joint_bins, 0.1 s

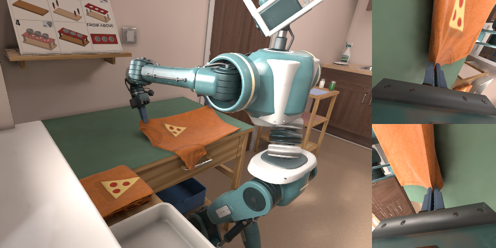R joints 89 21 -111 56 118 -97 -59, 495 -185 66, -49 0 -87, 87 0 -49, 4. L joints 89 28 -111 57 114 -99 -64, 493 248 66, -49 1 -87, -87 1 49, 4. Torso joints 351. Base. Camera -426 796 516, 69 -61 -39, -64 -77 7

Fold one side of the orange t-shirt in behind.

124 122 128 115 127 126 121 0 124 121 128 114 128 126 121 13 128 128 128 128
